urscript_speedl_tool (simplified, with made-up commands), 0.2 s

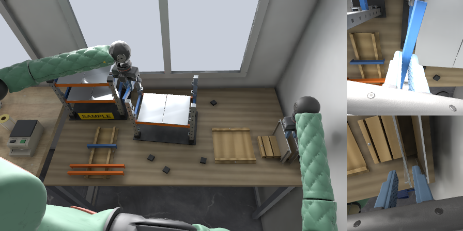R 511 917 546, 9 100 0, 100 -9 -1, 24. L -235 797 755, 0 100 0, 97 0 -26, 11. Base. Camera 1107, -2 81 59, 100 3 0

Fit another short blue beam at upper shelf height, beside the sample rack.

right: speedl(in_tool([0.000, 0.000, 0.000, 0.00, 0.00, 0.00]), a=5)
right: rq_move(200)
left: speedl(in_tool([0.026, 0.002, 0.000, 0.00, 0.00, -0.07]), a=5)
left: rq_move(255)
set_base([0.000, 0.000, 0.00])
